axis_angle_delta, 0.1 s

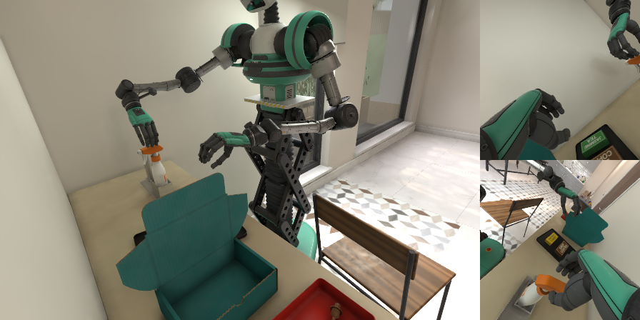R 553 -120 242, -3 1 -100, -3 100 1, 39, tips 15 20 125, 21 74 125, 4 74 125, -13 75 121, -27 77 109. L 495 210 241, 68 -19 -71, -68 20 -71, 30, tips 15 -24 125, 21 -69 125, 4 -69 125, -13 -69 121, -27 -71 109. Base. Camera 847 852 571, -54 -73 -42, -78 62 -7

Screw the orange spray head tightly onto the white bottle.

right position: 0.0 0.0 -1.7; rotation: 0.00 0.00 1.00 8.5; gripper: 2.9; thumb: 0.0 0.6 0.0; index: 0.0 -0.5 0.0; middle: 0.0 -0.5 0.0; ring: 0.0 -0.5 0.0; little: 0.0 -0.5 0.0
left position: 0.0 0.0 0.0; rotation: -0.73 -0.34 -0.59 0.1; gripper: 3.0; thumb: 0.0 0.0 0.0; ring: 0.0 0.0 0.1; little: 0.0 0.0 0.0
base: 0.0 0.0 0.0
